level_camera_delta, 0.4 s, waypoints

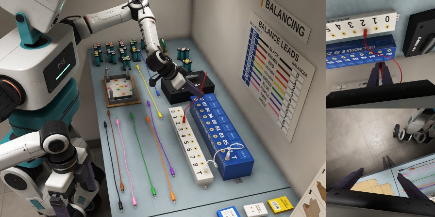R -222 789 550, 9 100 -2, 25 0 97, 128. L 153 832 1131, 69 70 18, -24 -1 97, 10. Base. Camera 982, 0 63 78, 100 0 0

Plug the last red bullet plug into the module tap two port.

R500500500 L492523502500500500490
